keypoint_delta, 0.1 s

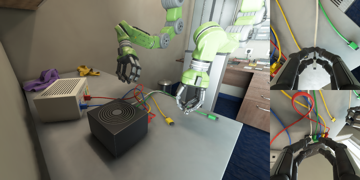R -28 182 519, 10 78 -61, 81 -43 -40, 18, tips 18 -17 147, 18 17 146, -18 17 147, -18 -17 146. L 195 263 420, -16 99 -2, 97 15 -19, 0, tips 19 6 148, 18 -7 147, -18 -11 145, -18 11 145. Base. Camera 325, -1 41 91, 100 2 0

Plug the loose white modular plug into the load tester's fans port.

R500500500t500500500i500500500m500500501r500499501 L488494508487499491482495503t500465474i500546461m500542469r500457468 B500500500
